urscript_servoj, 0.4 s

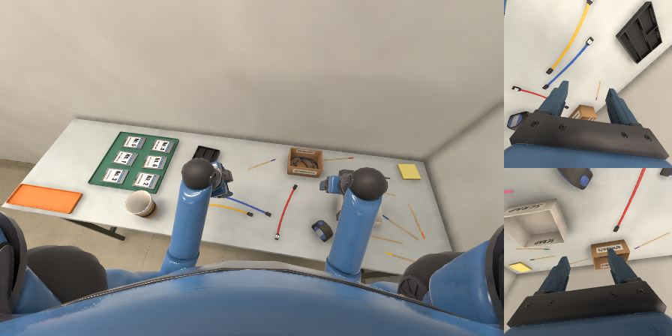R joints 10 -9 145 0 -112 -3, 393 -269 982, 39 -7 -92, 12 99 -3, 70. L joints -20 -4 139 1 -112 -54, 406 97 976, 36 -14 -92, 91 29 31, 71. Torso joints 686. Base. Camera 98 1 1596, 51 1 -86, 2 -100 0
servoj([0.1670, -0.1607, 2.5245, -0.0058, -1.9508, -0.0553]) # right
rq_move(65) # right
servoj([-0.3419, -0.0764, 2.4269, 0.0108, -1.9551, -0.9501]) # left
rq_move(64) # left
set_torso([0.686])
set_base([0.000, 0.000, 0.0000])

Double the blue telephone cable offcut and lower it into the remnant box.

servoj([0.1660, -0.1606, 2.5246, -0.0069, -1.9512, -0.0549]) # right
servoj([-0.2831, -0.0698, 2.4663, 0.0036, -1.9583, -0.9111]) # left
set_base([0.000, 0.000, 0.0002])
